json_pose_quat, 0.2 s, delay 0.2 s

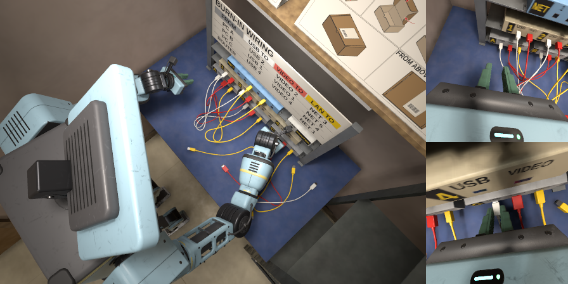R 656 -175 56, 49 -1 -87, -1 -100 1, 15. L 512 243 186, 72 0 -70, -1 -100 -1, 24. Base. Camera 222 -250 1166, 19 21 -96, 76 -65 0
{"right": {"position": [0.656, -0.175, 0.056], "rotation": [0.004, 0.968, -0.004, 0.252], "gripper": 0.015}, "left": {"position": [0.512, 0.243, 0.186], "rotation": [0.001, -0.921, 0.003, -0.389], "gripper": 0.024}, "base": [0.000, 0.000, 0.000]}

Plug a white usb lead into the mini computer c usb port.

{"right": {"position": [0.657, -0.175, 0.055], "rotation": [0.006, 0.966, -0.006, 0.257], "gripper": 0.000}, "left": {"position": [0.514, 0.243, 0.186]}, "base": [0.001, 0.000, 0.000]}
